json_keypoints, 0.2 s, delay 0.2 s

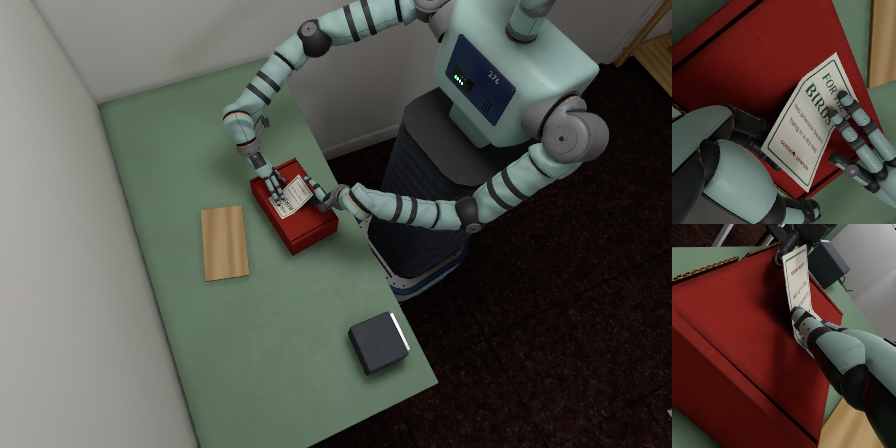R 538 -214 72, 0 3 -100, 1 100 3, 25, tips 47 87 62, 22 120 81, 4 130 85. L 466 -114 140, 22 -97 -8, -3 -9 100, 38, tips 12 -14 104, 18 -65 105, 3 -64 106. Base. Camera 797 409 1225, -28 -32 -91, -83 55 7
{"right": {"points": [538.1, -217.4, 192.4, 537.7, -236.8, 71.9, 538.2, -191.6, 73.1], "thumb": [46.9, 87.3, 62.3], "index": [22.3, 120.4, 81.4], "middle": [3.6, 129.8, 84.6]}, "left": {"points": [439.2, 2.8, 149.5, 464.6, -116.4, 169.0, 466.7, -111.2, 111.1], "thumb": [12.4, -13.8, 104.4], "index": [18.1, -64.8, 105.4], "middle": [3.1, -64.3, 105.5]}, "base": [0.0, 0.0, 0.000]}

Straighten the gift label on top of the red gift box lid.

{"right": {"points": [538.0, -219.9, 181.2, 537.6, -239.9, 60.8, 538.0, -195.0, 61.7], "thumb": [46.9, 87.5, 62.4], "index": [22.3, 120.1, 81.7], "middle": [3.7, 128.2, 86.3]}, "left": {"points": [439.1, 2.9, 149.6, 464.6, -116.4, 168.9, 466.6, -111.3, 111.4], "thumb": [12.6, -13.9, 104.4], "index": [18.2, -64.6, 104.9]}, "base": [0.1, 0.0, 0.000]}
